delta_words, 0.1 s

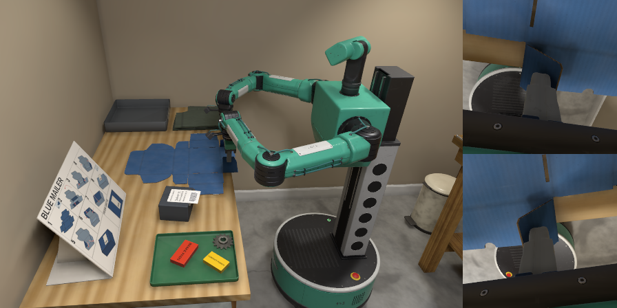R -11 814 1499, 1 99 -11, -10 11 99, 0. L 8 813 1298, -1 99 11, -10 -11 99, 0. Base. Camera 880, 1 52 86, 100 -2 0

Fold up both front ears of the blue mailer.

R right 2 down 19 near 19 tipnear 9 tipright 1 open 1 L left 1 down 19 away 18 tipaway 9 tipleft 1 open 1 B500500500
